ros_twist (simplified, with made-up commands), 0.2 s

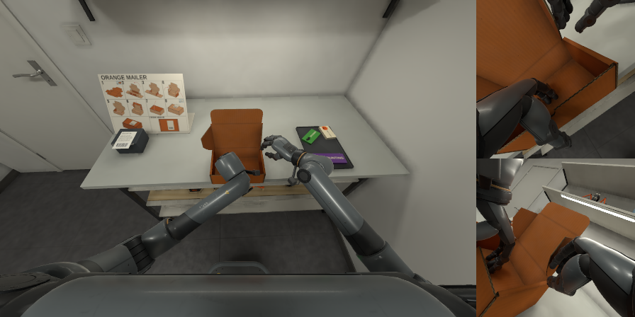R 562 -119 936, 49 41 -77, 58 50 64, 14, tips 17 32 123, 25 62 125, 6 62 124, -14 63 120. L 487 13 844, -11 0 -99, -99 -2 11, 77, tips 16 0 124, 28 -93 125, 6 -94 124, -17 -93 121. Base. Head 0 52. Camera 120 0 1444, 62 0 -79, 0 -100 0

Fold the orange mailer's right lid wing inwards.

right_twist: {linear: {x: 0.042, y: -0.097, z: -0.004}, angular: {x: 0.00, y: 0.01, z: 0.54}}
right_gripper: {position: 0.014}
right_thumb: {thumb_x: 0.000, thumb_y: 0.000, thumb_z: 0.000}
right_index: {index_x: 0.000, index_y: 0.000, index_z: 0.000}
right_middle: {middle_x: 0.000, middle_y: 0.000, middle_z: 0.000}
right_ring: {ring_x: 0.000, ring_y: 0.000, ring_z: 0.000}
left_twist: {linear: {x: 0.000, y: 0.000, z: 0.000}, angular: {x: 0.00, y: 0.00, z: 0.00}}
left_gripper: {position: 0.083}
left_thumb: {thumb_x: 0.000, thumb_y: 0.000, thumb_z: 0.000}
left_index: {index_x: 0.000, index_y: 0.000, index_z: 0.000}
left_middle: {middle_x: 0.000, middle_y: 0.000, middle_z: 0.000}
left_ring: {ring_x: 0.000, ring_y: 0.000, ring_z: 0.000}
cmd_vel: {linear: {x: 0.000, y: 0.000}, angular: {z: 0.00}}
head: {pan: 0.00, tilt: 0.00}
